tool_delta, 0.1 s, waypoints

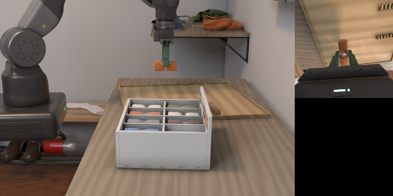R 67 282 1451, 0 100 1, 5 1 -100, 28. Base. Camera 419, 0 28 96, 100 0 0

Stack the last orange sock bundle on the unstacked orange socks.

R495600489499500498487 B500501500
